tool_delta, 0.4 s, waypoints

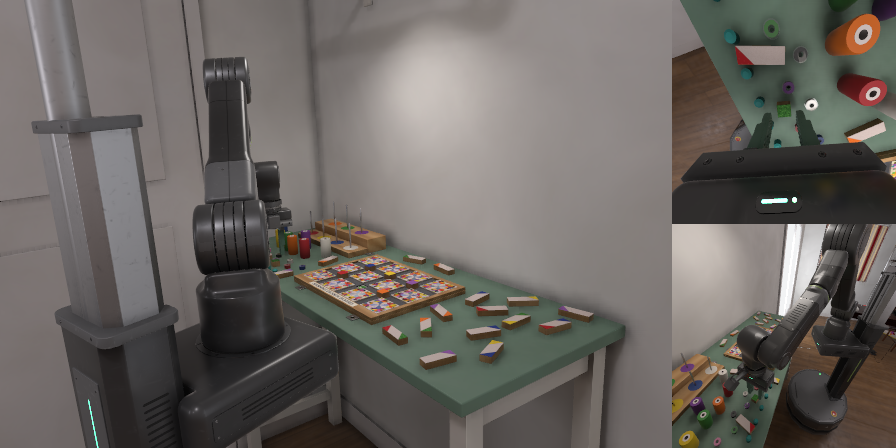R -206 433 1469, 0 100 0, 94 0 34, 34. Base. Camera 478, -1 24 97, 100 6 0

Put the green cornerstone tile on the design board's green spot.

R500500523500500500500 B500500500
